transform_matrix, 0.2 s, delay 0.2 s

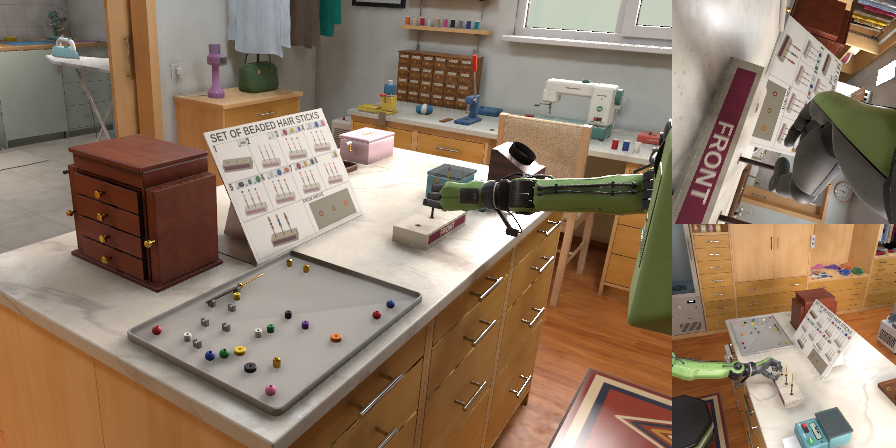R 547 -605 94, 70 -64 -31, 69 72 10, 8, tips 18 31 106, 18 64 108, 6 43 73, -10 40 66. Base. Camera 172 731 551, 40 -84 -36, -89 -44 4
matrix: -0.164 0.692 0.703 0.547 0.284 0.716 -0.638 -0.605 -0.945 0.095 -0.313 0.094; gripper: 0.008; thumb: 0.018 0.031 0.106; index: 0.018 0.064 0.108; middle: 0.006 0.043 0.073; ring: -0.010 0.040 0.066
base: 0.000 0.000 0.000

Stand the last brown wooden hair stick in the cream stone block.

matrix: -0.185 0.568 0.802 0.548 0.285 0.812 -0.509 -0.586 -0.940 0.134 -0.312 0.115; thumb: 0.017 0.031 0.106; index: 0.018 0.064 0.107; middle: 0.006 0.043 0.074
